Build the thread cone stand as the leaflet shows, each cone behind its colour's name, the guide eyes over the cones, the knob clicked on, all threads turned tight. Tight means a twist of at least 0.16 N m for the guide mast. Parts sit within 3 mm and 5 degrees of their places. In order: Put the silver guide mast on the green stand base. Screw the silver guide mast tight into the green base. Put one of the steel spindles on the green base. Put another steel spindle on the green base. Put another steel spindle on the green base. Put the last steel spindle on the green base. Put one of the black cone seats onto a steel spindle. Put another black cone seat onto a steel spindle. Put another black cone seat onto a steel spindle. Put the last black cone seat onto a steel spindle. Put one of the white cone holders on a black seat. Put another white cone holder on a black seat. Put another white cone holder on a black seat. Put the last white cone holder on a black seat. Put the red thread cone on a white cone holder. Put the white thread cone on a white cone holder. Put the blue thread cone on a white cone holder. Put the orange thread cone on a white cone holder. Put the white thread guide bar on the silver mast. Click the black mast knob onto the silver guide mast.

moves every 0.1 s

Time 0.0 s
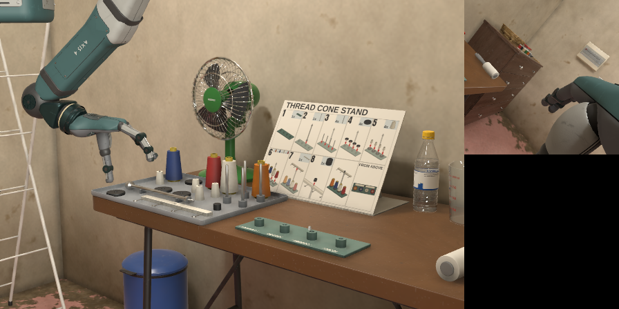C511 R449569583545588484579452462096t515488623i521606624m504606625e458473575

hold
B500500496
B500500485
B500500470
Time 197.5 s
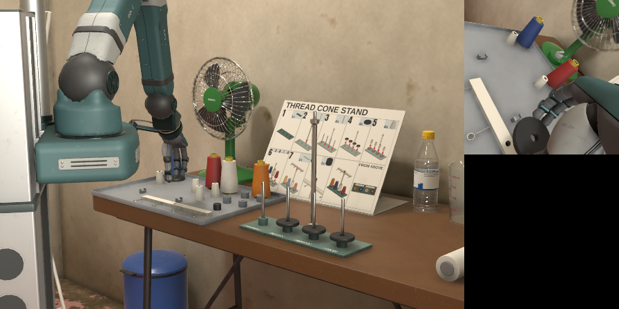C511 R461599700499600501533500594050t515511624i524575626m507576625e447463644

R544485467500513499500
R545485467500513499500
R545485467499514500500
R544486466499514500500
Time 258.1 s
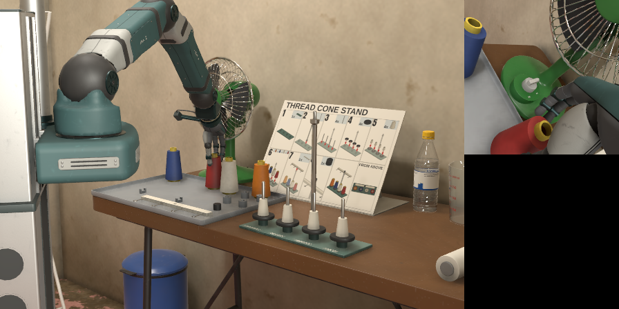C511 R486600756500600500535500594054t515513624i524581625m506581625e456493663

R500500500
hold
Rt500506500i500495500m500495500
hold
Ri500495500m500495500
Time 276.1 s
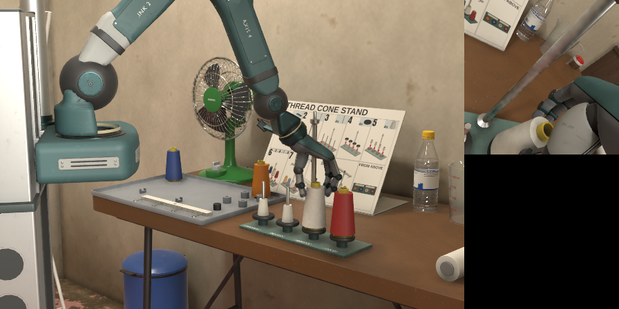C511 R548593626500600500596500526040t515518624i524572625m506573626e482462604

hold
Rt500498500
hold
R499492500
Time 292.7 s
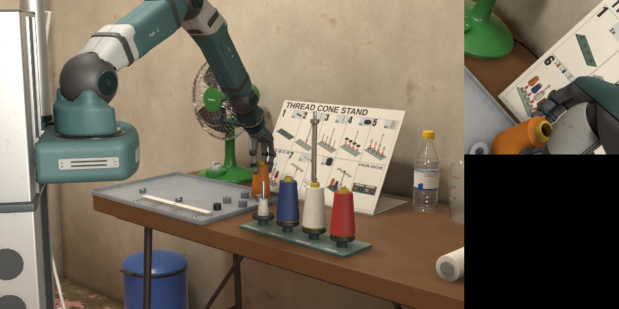C511 R521600727500600500557500582036t515520624i524570625m506570626e472485651

Rt501510498i499497499m500494498
R500492499i499496499
R500478498
R500464491501501500500t500510498
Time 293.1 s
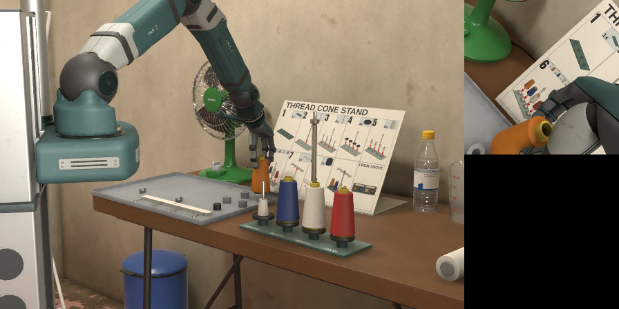C511 R521595727500600500558500582036t515520624i523570625m506570625e471483649

R500458479501502500500i500496499
R499462466500504500500t500512498i500495499m500493498
R499470455500505500500t500513498m500492498
R500477449499506500500t500514498i499494499
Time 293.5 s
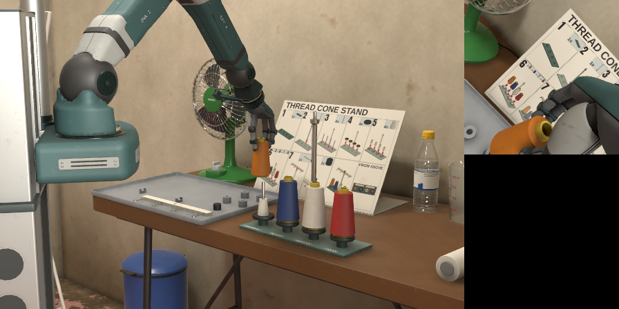C511 R521581714500600501562499579035t515520624i524570625m507570625e467468638

R500481447499506500500
R500482447499506501500
R500482446499507501500
R500482446499508500500
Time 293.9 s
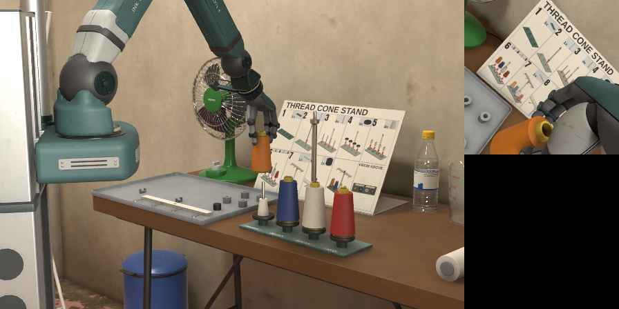C511 R520573690500600501570499572035t515520624i524570625m507570626e462457625

R500482446499508500500
R500481446499508500500
R501481446499509500500
R501485446499510500500
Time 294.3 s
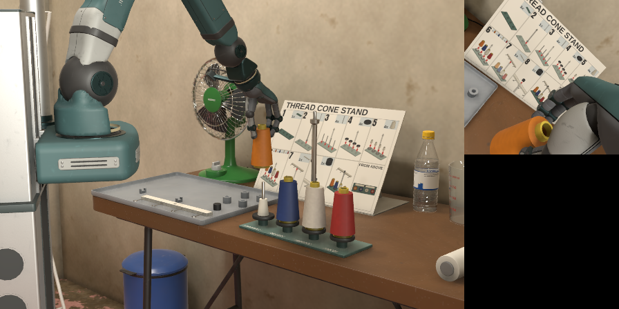C511 R519565668501600501578499563035t515520624i524570625m507570626e454448611

R501491447499510501500
R501502458499508500500
R501516476
R502520490499502500500
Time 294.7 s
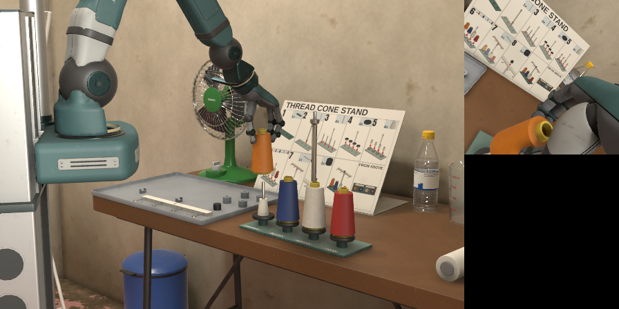C511 R519568655501600500583499556035t515520624i524570625m507570626e450446604

R502513497
hold
hold
hold
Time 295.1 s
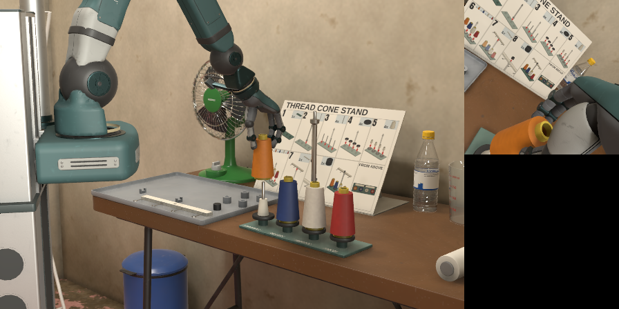C511 R519570654500600500583500555035t515520624i524570625m507570626e453447606

hold
R501510499
R501522499
R501531500
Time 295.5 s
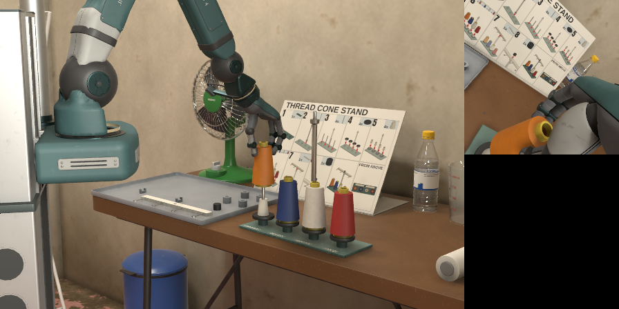C511 R520576654500600500583500555035t515520624i524570625m507570626e456448608

R501534500
R500534499
R500532500
R500525500
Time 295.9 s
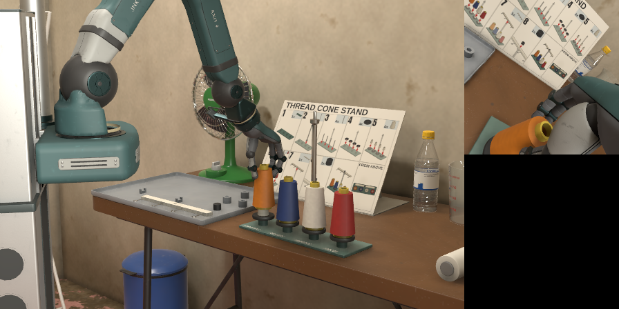C511 R520588654500600500584500555035t515520624i524570625m507570626e467455615

R499517500
R499508499
Ri500495499m499491497
hold
hold
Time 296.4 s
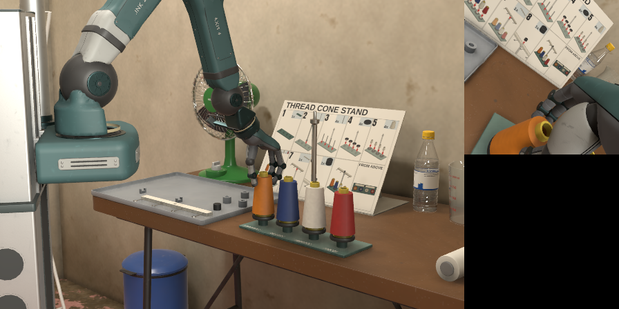C511 R520593654500600500584500555035t515520624i524570625m506570626e471458617

Rt500510498i499497499m500493498
Rt500503500i500499500m500498500
Rt500499500i500501500m500501500
Rt500497500i500503500m500503500
Rt500495500i500505500m500505500
Rt500494500i500507500m500509500
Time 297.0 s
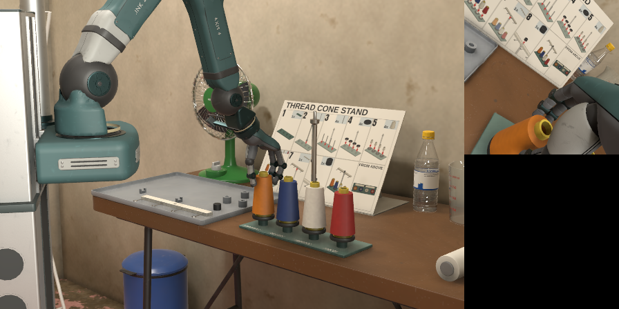C511 R520593654500600500583500555042t515517625i524573625m506573626e471458617

Rt500497500m500506500
Rt500500499
R500499500t500501500
R498491502
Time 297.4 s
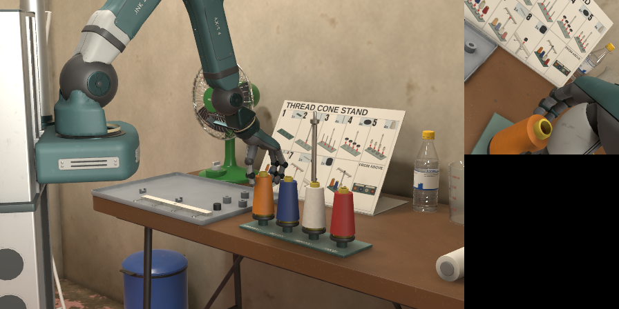C511 R520592654500600500583500555050t515514624i524578625m506579626e471458617

R495482504501500500500
R488475509502499501500
R483475514502498501500
R484483514502498501500
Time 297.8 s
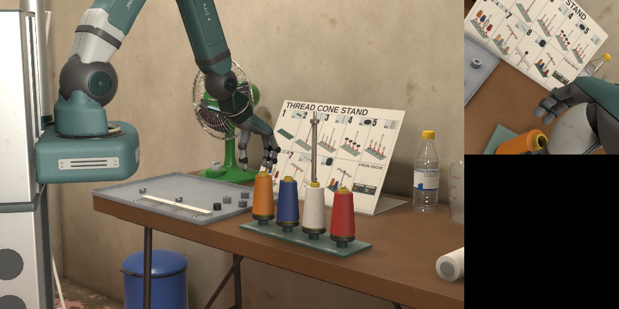C511 R515584658499600502583499556050t515514625i524578625m506579626e462452614

R488493510502499501500
R493499506
hold
hold
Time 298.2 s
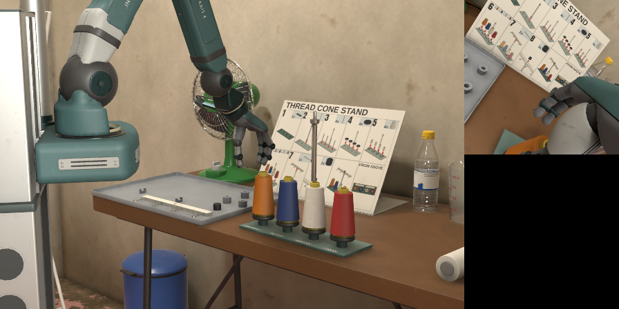C511 R512582660499600504582499557050t515514625i524578625m506579626e460451614

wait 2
Rt500498500i499504501m500495498
Rt500489501i496513502m499479487
Rt500480500i495518500m499467467
Rt500478499i494519498m500473459
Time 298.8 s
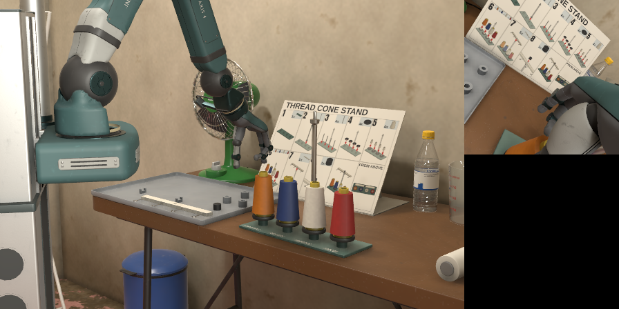C511 R512582660499600504582499557058t515499625i520594626m505550601e460451614

Rt500484498i494514497m501487469
Rm501497482
Rm501499492
Rm500500496
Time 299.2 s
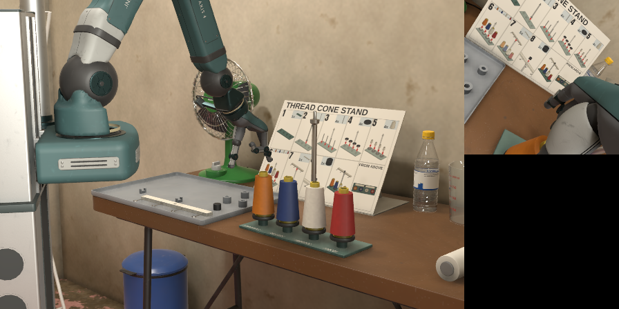C511 R512582660499600504582499557071t515488623i515605624m506543576e460451614

R498499501t500510501i500495501m500500498
R490500507501499501500t500516501i500489501
R480502515503498502500t500514501i500486501
R470509524504496502500t500512500i500487500
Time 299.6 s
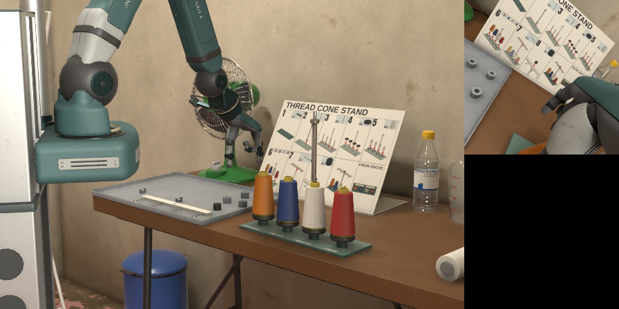C511 R507582665497600507581499559049t515503624i515592625m506543574e458451615

R463516530505495503500t500513500i500487500
R459520534506495504500t500513500i500488500
R458520535506495504500t500511500i500488500
R457520535506495505500t500509500i500489500
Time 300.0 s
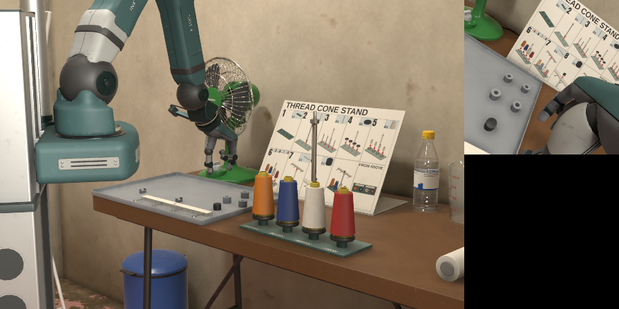C511 R490590678491599514576498565027t515518625i515576625m506543574e458456625

R456520534505495505500t500501500i500497500
R456520535505495505500t500501500i500497500
R456519535505495505500i500497500
R456519535505495506500t501506499i501492499m500500498
